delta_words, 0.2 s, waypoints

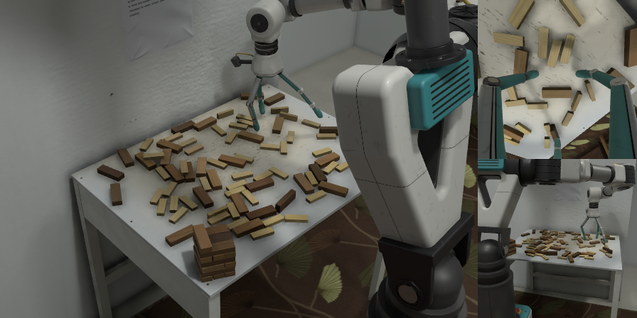R 90 858 1376, 7 100 -1, 66 -4 75, 145, tips 0 -49 200, 42 24 200, -119 69 177. Base. Camera 881, 1 59 81, 100 -1 0

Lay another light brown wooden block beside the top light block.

R right 15 up 30 near 4 tipaway 0 close 1t500500500i500500500m500500500 B500500500
